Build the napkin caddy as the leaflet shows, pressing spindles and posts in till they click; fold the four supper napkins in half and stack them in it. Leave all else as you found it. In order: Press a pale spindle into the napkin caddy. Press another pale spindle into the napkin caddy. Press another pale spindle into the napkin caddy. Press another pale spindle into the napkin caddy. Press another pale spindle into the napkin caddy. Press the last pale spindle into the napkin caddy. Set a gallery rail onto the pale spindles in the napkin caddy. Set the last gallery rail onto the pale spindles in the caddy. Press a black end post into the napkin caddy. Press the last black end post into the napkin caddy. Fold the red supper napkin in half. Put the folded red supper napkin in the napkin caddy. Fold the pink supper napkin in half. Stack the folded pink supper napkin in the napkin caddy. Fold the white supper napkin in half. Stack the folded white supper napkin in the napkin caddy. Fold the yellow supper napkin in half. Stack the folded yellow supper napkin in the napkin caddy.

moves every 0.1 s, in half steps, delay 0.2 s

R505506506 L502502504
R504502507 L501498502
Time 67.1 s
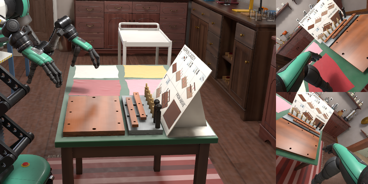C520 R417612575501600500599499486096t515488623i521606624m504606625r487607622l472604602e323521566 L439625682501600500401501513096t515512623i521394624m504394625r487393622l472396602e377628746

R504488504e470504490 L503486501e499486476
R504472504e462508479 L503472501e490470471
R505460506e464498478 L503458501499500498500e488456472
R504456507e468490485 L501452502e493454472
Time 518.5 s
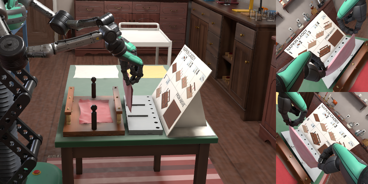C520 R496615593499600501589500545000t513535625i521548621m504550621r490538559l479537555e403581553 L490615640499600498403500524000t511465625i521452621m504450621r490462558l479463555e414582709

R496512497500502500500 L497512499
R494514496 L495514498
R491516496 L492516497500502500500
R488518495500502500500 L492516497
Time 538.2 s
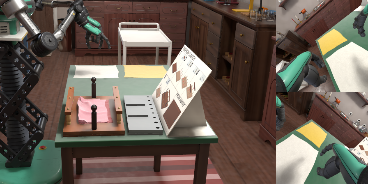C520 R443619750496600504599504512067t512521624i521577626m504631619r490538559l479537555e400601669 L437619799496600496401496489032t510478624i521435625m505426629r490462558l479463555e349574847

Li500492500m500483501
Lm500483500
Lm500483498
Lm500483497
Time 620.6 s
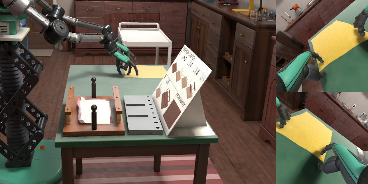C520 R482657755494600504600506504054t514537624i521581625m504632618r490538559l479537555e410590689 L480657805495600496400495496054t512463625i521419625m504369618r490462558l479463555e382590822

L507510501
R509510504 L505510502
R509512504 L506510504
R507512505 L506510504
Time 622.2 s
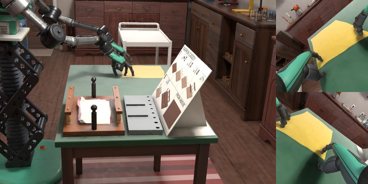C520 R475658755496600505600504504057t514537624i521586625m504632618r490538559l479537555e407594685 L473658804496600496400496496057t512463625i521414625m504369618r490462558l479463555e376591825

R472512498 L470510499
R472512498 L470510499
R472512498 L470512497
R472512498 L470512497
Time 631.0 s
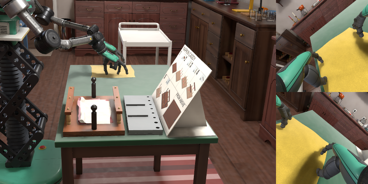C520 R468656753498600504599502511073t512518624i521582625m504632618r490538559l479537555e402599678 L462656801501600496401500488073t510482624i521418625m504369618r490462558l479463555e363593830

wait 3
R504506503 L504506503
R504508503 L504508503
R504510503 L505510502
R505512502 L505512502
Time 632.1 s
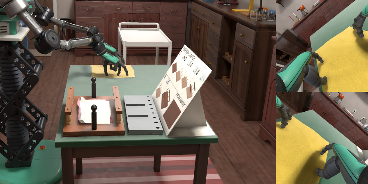C520 R468658753498600504599501511073t512518624i521582625m504632618r490538559l479537555e402600678 L462658801502600496401501488073t510482624i521418625m504369618r490462558l479463555e363594829

R505514502
L504510503
R505512502
L504512503
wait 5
L505512502498500501500
L505514502499500503500
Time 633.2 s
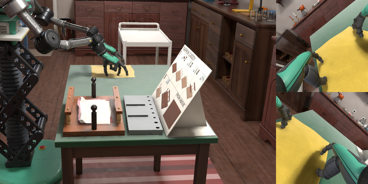C520 R468658754498600504599501511074t511518624i521581625m504632618r490538559l479537555e402600679 L462658801501600496401501488073t510482624i521418625m504369618r490462558l479463555e363594829

hold
L504512503499500503500
L504514503499500503500
hold
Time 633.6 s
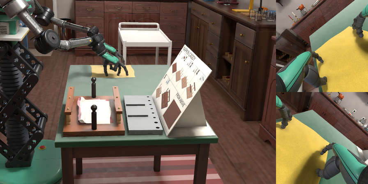C520 R468658754498600504599501511074t511518624i521581625m504632618r490538559l479537555e402600679 L462658801500600495401499488073t509482624i521418625m504369618r490462558l479463555e364594829

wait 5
Li501510501
hold
Li500511500
L501514502i500512499
L500514500500500504500
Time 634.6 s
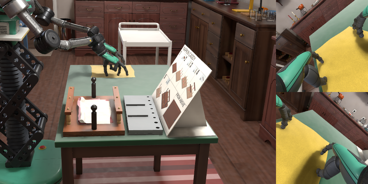C520 R468658754498600504599501511074t511517624i521581625m504632618r490538559l479537555e402600679 L463658801500600495401500488072t510482624i521421626m504369618r490462558l479463555e364594829

hold
hold
hold
hold
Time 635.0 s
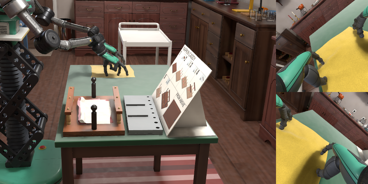C520 R468658754498600504599501511074t511517624i521581625m504632618r490538559l479537555e402600679 L463658801500600495401499488069t510482624i521427626m504369618r490462558l479463555e364594829

Ri501490501
Ri502493502
Ri502493501
Ri501493501 L499514503
Ri500492501
Ri500491500
Ri500488499
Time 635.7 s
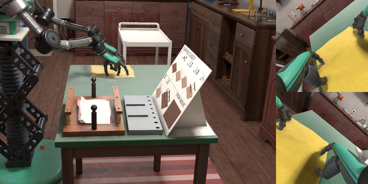C520 R468658753499600504599500511072t511518624i522578627m504632618r490538559l479537555e402600678 L463658801500600495401499488069t510482624i521427626m504369618r490462558l479463555e364594829

R499516503i500487499
hold
Ri500487499
Ri500486498
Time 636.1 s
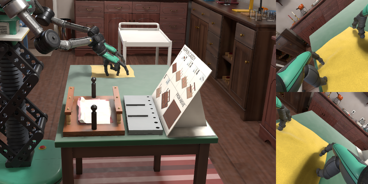C520 R469658753500600504599500511070t512518624i522574628m504632618r490538559l479537555e402600678 L463658801500600495401499488069t510482624i521428626m504369618r490462558l479463555e364594829

Ri499485498
Ri499485497
Ri499486497
hold
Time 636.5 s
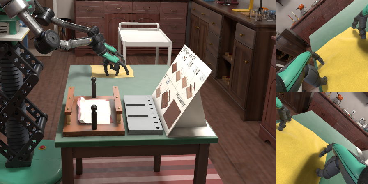C520 R468658754500600505599500511066t512518624i522568628m504632618r490538559l479537555e402600678 L463658801500600495401499488069t510482624i522428626m504369618r490462558l479463555e364594829

hold
Li500507501
hold
hold
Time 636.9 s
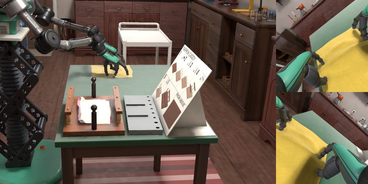C520 R468658754499600505599500511064t512518624i522562627m504632618r490538559l479537555e402600678 L463658801500600495401499488069t510482624i522428627m504369618r490462558l479463555e364594829

Li500511499
Li500512498
Li499513498
Li499513498
Li499511498
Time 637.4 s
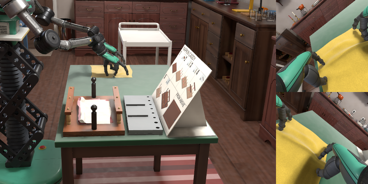C520 R468658754499600505599500511063t512518624i521561627m504632618r490538559l479537555e402600678 L463658801500600495401500488067t510482624i522431628m504369618r490462558l479463555e364594829

hold
hold
hold
hold
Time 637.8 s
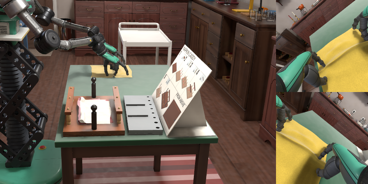C520 R468658754499600505599500512063t512518624i521561627m504632618r490538559l479537555e402600678 L463658801500600495401500488064t510482624i522438627m504369618r490462558l479463555e364594829

Lt501493500
Lt501488500
hold
hold
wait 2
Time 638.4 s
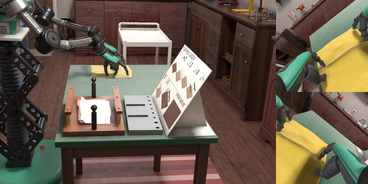C520 R468658754499600505599500512063t512518624i521561627m504632618r490538559l479537555e402600678 L463658801500600495401499488053t511471624i522438627m504369618r490462558l479463555e364594829

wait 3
Rt501509500
Rt502520500
Rt502519500
hold
hold
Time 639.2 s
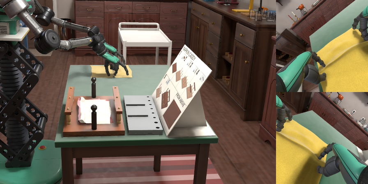C520 R468658754499600505599500511051t513531625i521561627m504632618r490538559l479537555e402600678 L463658801500600495401499488052t511470624i522438627m504369618r490462558l479463555e364594829

Rt500501500
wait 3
Lt501491500
hold
hold
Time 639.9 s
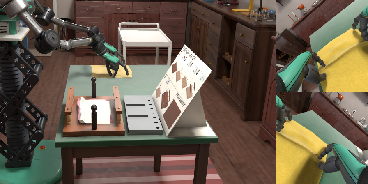C520 R468658754499600505599500511043t514538624i521561627m504632618r490538559l479537555e402600678 L463658801500600495401499488052t511470624i522438627m504369618r490462558l479463555e364594829

hold
hold
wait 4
Lt499511500
hold
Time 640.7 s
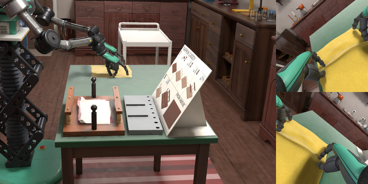C520 R468658754499600505599500511043t514538624i521561627m504632618r490538559l479537555e402600678 L463658801500600495401499488043t512462624i522438627m504369618r490462558l479463555e364594829

hold
hold
hold
hold
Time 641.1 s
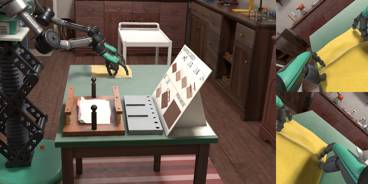C520 R468658754499600505599500511043t514538624i521561627m504632618r490538559l479537555e402600678 L463658801500600495401499488054t511472624i522438627m504369618r490462558l479463555e364594829

hold
hold
hold
Rt499489500
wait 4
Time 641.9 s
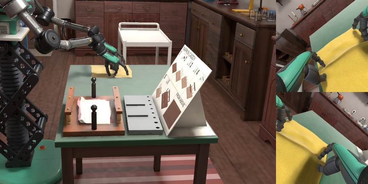C520 R468658754499600505599500511053t513528625i521561627m504632618r490538559l479537555e402600678 L463658801500600495401499488054t511472624i522438627m504369618r490462558l479463555e364594829

Rt500499500
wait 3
R500514500
R498514501 L496514502
R496512500 L494514501
R494512501499500503500 L494512501
R496512500 L492512502
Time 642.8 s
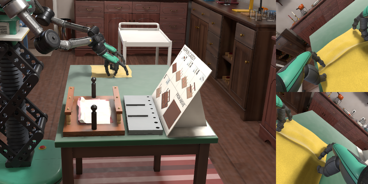C520 R468658754499600505599500511054t513527624i521560627m504632618r490538559l479537555e401600678 L463658801500600495401499488054t511472624i522439627m504369618r490462558l479463555e364594829

R493512499499500503500 L492512502500500504500
R493512499 L491512500
R493510499 L491512500
R491512500498500505500 L491510500
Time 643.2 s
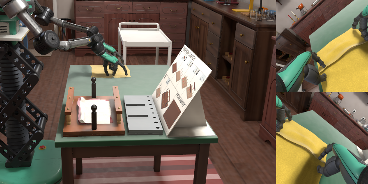C520 R466658753499600505599501511054t513527624i521559626m504632618r490538559l479537555e401600677 L461658801499600495401498488053t511472624i521441627m504369618r490462558l479463555e363594830

R491512500 L491512500
R493510499 L492512502500500504500
R493512499 L494510501
R496512500 L494510501
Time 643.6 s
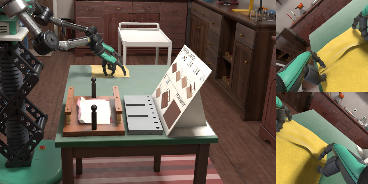C520 R464658753497600504599502511053t513527624i521559626m504632618r490538559l479537555e400601676 L459658801498600495401498488052t511473624i521441626m504369618r490462558l479463555e361593830

R496510500
R497510499499500503500 L496512502
R500510500
L499512503499500503500
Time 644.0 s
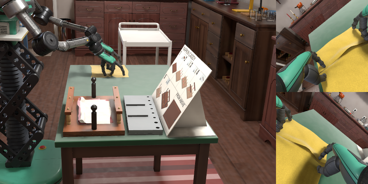C520 R463658753497600504599503511053t513527624i521559626m504632618r490538559l479537555e399601676 L457658801497600495401497489052t511473624i521441626m504369618r490462558l479463555e361593831

hold
hold
L501510502
R503508501 L501508502
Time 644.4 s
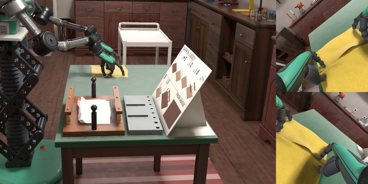C520 R462658753497600505599503511053t513527624i521559626m504632618r490538559l479537555e399601676 L457658801497600495401497489053t511473624i521440627m504369618r490462558l479463555e361593831

R503504501 L501506502
R503500501499500503500 L504502503
R505496502 L504498503501500502500
R507496501498500501500 L505494502
R505496502 L505496502
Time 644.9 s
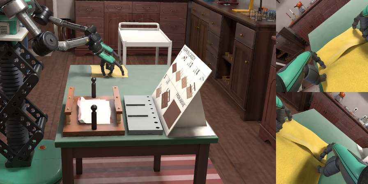C520 R462657753495600504599504511052t513527624i521556625m504632618r490538559l479537555e399602676 L457657801496600495401496489051t511473624i521444626m504369618r490462558l479463555e361593831

R505498502 L506498504
L505502502499500503500
R504504503
hold
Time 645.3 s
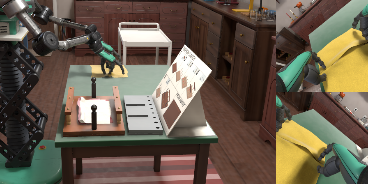C520 R462656753495600503599504511052t513527625i521556625m504632618r490538559l479537555e400601676 L457655801496600495401495489051t511473624i521444626m504369618r490462558l479463555e361592832

R503504501 L504504500i500496500
Li499493500
Li499493500
R505506502 Li500493500
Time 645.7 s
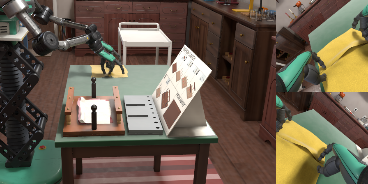C520 R462655753495600503599504511052t513527625i521556625m504632618r490538559l479537555e400601676 L457655800495600495401495489053t511473624i521440626m504369618r490462558l479463555e361592831

Li500492500
Li500492500
Li500490500
Li500490500
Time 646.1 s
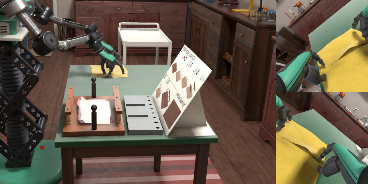C520 R462655752495600503599504511052t513527625i521556625m504632618r490538559l479537555e400601676 L457655800495600495401495489057t511473624i521432626m504369618r490462558l479463555e361592831

Li501491500
hold
hold
Li500499500
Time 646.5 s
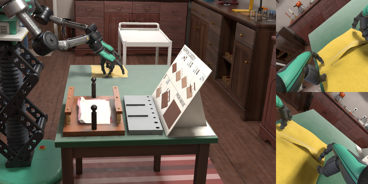C520 R462655753495600503599504511052t513527625i521556625m504632618r490538559l479537555e400601676 L457655800495600495401495489063t511473624i521420626m504369618r490462558l479463555e361592831

hold
Ri500504500
Ri499507500
Ri499507500
Ri500507500
Ri500508500
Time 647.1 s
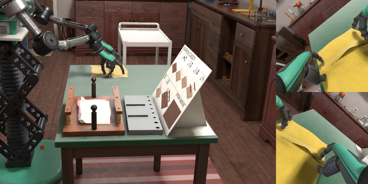C520 R462655753495600503599504511054t513527625i521561625m504632618r490538559l479537555e400601676 L457655800495600495401494489064t511473624i521419626m504369618r490462558l479463555e361592831

Ri500509500
Ri500510500
Ri501511500
Ri501509500
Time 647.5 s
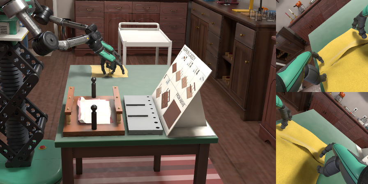C520 R462655753495600503599504511059t513527624i520571625m504632618r490538559l479537555e400601676 L457655800495600495401495489064t511473624i521419626m504369618r490462558l479463555e361592831

hold
hold
hold
hold
R504506503501500502500 L505506502
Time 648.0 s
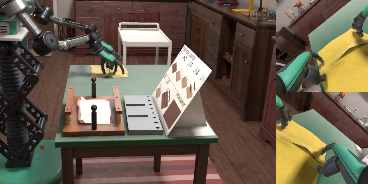C520 R462655753495600503599504511065t513526625i521581625m504632618r490538559l479537555e400601676 L457655800495600495401494489064t511473624i521419626m504369618r490462558l479463555e361592831

R506508504499500503500 L506508504499500503500
R506510504500500504500 L506510504
R506510504 L506510504
R506510504499500503500 L506510504501500502500
R504508504499500503500
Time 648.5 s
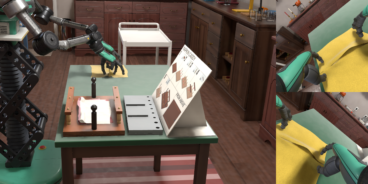C520 R463656753493600504599506511065t513526625i521581625m504632618r490538559l479537555e400601676 L457656801494600495401493489064t511473624i521419626m504369618r490462558l479463555e362592831

R504508503
L504508503
hold
L505506502
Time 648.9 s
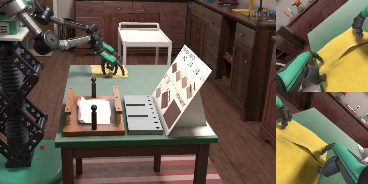C520 R463657753492600504599508511065t513526625i521581625m504632618r490538559l479537555e400601677 L457657801493600495401493489064t511473624i521419626m504369618r490462558l479463555e362593831

hold
hold
R505506502 L504506503
R505508502 L504508503
hold
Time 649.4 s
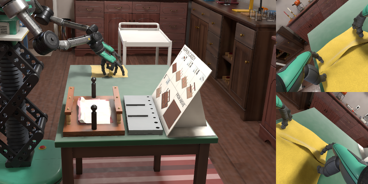C520 R463657753492600504599508511065t513526625i521581625m504632618r490538559l479537555e400601677 L457657801493600495401493489064t511473624i521419626m504369618r490462558l479463555e362593831

R504508503 L505508502
R504510503 L505508502
L505508502
R506510504 L505508502
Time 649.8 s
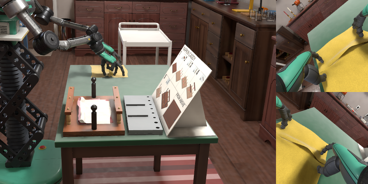C520 R463658753492600504599507511065t513526625i521581625m504632618r490538559l479537555e400601677 L457657801493600495401493489064t511473624i521419626m504369618r490462558l479463555e362593831

R508510503 L508510503
R511512504 L511508504
R514510502 L513508503
R514510502 L515508503
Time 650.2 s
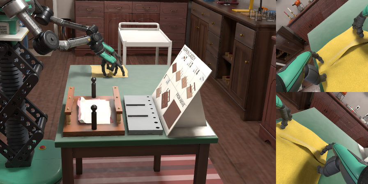C520 R463658753493600504599507511064t513526625i521579625m504632618r490538559l479537555e400601678 L458657801494600495401493489063t511473624i521421625m504369618r490462558l479463555e363593830

R517510503 L515508503
R518508504 L517508503
R519508502 L517508503
R519508502 L517508503
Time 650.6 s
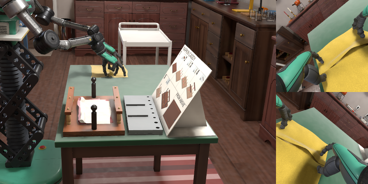C520 R465658753492600504599507511062t513526625i521576625m504632618r490538559l479537555e401600678 L459658801493600495401493489062t511473624i521422625m504369618r490462558l479463555e364593830

R517508503 L515508503
R514510502 L513508503
R513510503 L511508504
hold
